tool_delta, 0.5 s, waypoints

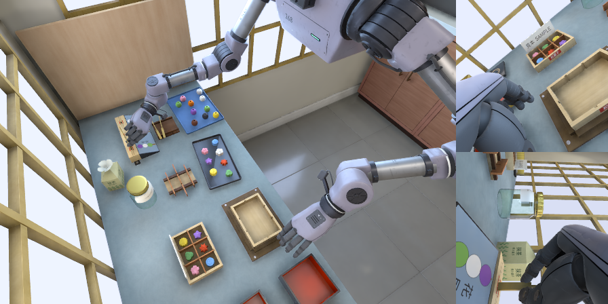R -404 777 622, -74 50 -45, 32 -33 -89, 0, tips 15 35 124, 21 53 126, 5 45 63, -12 43 56, -28 41 50. L 194 747 257, 0 100 0, 88 0 47, 96, tips 15 12 123, 26 -105 124, 5 -106 125, -16 -106 122, -40 -102 103. Base. Camera 1654, -1 81 59, 100 2 0

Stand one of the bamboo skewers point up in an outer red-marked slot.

R509496505t503513496i499487495m500500500r500500500l500500500 L500500500
